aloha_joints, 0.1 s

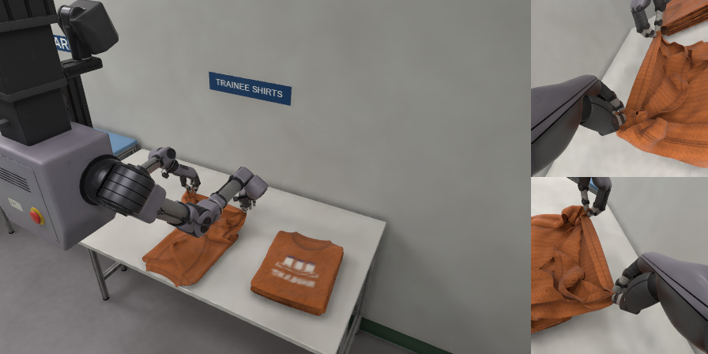R joints 37 -3 57 29 -66 -53, 654 -147 918, 5 6 -100, 66 75 8, 0, tips 15 41 123, 21 56 125, 5 57 125, -11 51 122, -29 52 110. L joints 33 -6 63 24 -65 -46, 646 135 918, 6 -6 -100, -73 68 -8, 0, tips 16 -47 121, 22 -59 126, 5 -57 126, -11 -50 122, -29 -52 109. Torso joints 578. Base. Camera -435 -856 1900, 74 41 -53, 50 -87 2
[0.581, -0.097, 1.094, 0.416, -1.133, -0.797, 0.00, 0.016, -0.047, 0.121, 0.022, -0.059, 0.126, 0.005, -0.057, 0.126, -0.011, -0.050, 0.122, -0.029, -0.052, 0.109, 0.652, -0.054, 0.987, 0.514, -1.160, -0.919, 0.00, 0.015, 0.041, 0.123, 0.021, 0.056, 0.125, 0.005, 0.057, 0.125, -0.011, 0.051, 0.122, -0.029, 0.052, 0.110, 0.578, 0.000, 0.000, 0.000]

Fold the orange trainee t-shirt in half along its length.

[0.587, -0.097, 1.086, 0.417, -1.131, -0.798, 0.00, 0.018, -0.067, 0.111, 0.020, -0.040, 0.118, 0.005, -0.048, 0.121, -0.011, -0.051, 0.122, -0.029, -0.052, 0.109, 0.659, -0.054, 0.979, 0.514, -1.158, -0.920, 0.00, 0.019, 0.067, 0.111, 0.020, 0.040, 0.119, 0.005, 0.048, 0.121, -0.011, 0.051, 0.122, -0.029, 0.052, 0.110, 0.578, 0.003, 0.000, 0.000]
